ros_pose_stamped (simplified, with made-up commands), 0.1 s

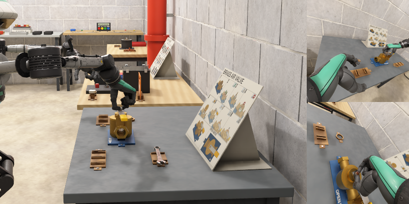R 560 -93 105, 0 0 -100, 83 56 0, 2, tips 17 33 106, 18 58 107, 6 44 73, -10 41 65, -21 39 59. L 480 309 172, -20 -78 -59, -97 25 1, 67, tips 15 -6 124, 23 -87 125, 6 -88 125, -10 -41 66, -21 -39 59. Base. Camera 197 -1937 534, 25 95 -20, 97 -25 0
right_pose: {position: {x: 0.5599, y: -0.0930, z: 0.1053}, orientation: {x: 0.469, y: 0.883, z: -0.001, w: 0.003}}
right_gripper: {position: 0.0025}
right_thumb: {thumb_x: 0.0171, thumb_y: 0.0334, thumb_z: 0.1058}
right_index: {index_x: 0.0185, index_y: 0.0581, index_z: 0.1074}
right_middle: {middle_x: 0.0065, middle_y: 0.0437, middle_z: 0.0732}
right_ring: {ring_x: -0.0100, ring_y: 0.0407, ring_z: 0.0650}
right_little: {little_x: -0.0212, little_y: 0.0392, little_z: 0.0589}
left_pose: {position: {x: 0.4795, y: 0.3094, z: 0.1720}, orientation: {x: 0.549, y: -0.704, z: 0.274, w: 0.358}}
left_gripper: {position: 0.0667}
left_thumb: {thumb_x: 0.0152, thumb_y: -0.0058, thumb_z: 0.1245}
left_index: {index_x: 0.0235, index_y: -0.0875, index_z: 0.1253}
left_middle: {middle_x: 0.0063, middle_y: -0.0875, middle_z: 0.1253}
left_ring: {ring_x: -0.0100, ring_y: -0.0407, ring_z: 0.0656}
left_little: {little_x: -0.0210, little_y: -0.0393, little_z: 0.0594}
base: {forward: 0.0000, left: 0.0000, turn_left: 0.000}

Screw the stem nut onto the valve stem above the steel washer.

right_pose: {position: {x: 0.5586, y: -0.0932, z: 0.1045}, orientation: {x: 0.644, y: 0.765, z: -0.001, w: 0.003}}
right_gripper: {position: 0.0000}
right_thumb: {thumb_x: 0.0181, thumb_y: 0.0399, thumb_z: 0.1028}
right_index: {index_x: 0.0194, index_y: 0.0515, index_z: 0.1044}
right_middle: {middle_x: 0.0065, middle_y: 0.0437, middle_z: 0.0709}
right_ring: {ring_x: -0.0100, ring_y: 0.0407, ring_z: 0.0625}
right_little: {little_x: -0.0205, little_y: 0.0388, little_z: 0.0564}
left_pose: {position: {x: 0.4790, y: 0.3095, z: 0.1725}, orientation: {x: 0.549, y: -0.704, z: 0.274, w: 0.358}}
left_thumb: {thumb_x: 0.0154, thumb_y: -0.0060, thumb_z: 0.1245}
left_index: {index_x: 0.0235, index_y: -0.0879, index_z: 0.1254}
left_middle: {middle_x: 0.0063, middle_y: -0.0879, middle_z: 0.1255}
left_ring: {ring_x: -0.0100, ring_y: -0.0406, ring_z: 0.0650}
left_little: {little_x: -0.0214, little_y: -0.0393, little_z: 0.0588}
base: {forward: 0.0000, left: 0.0001, turn_left: 0.000}
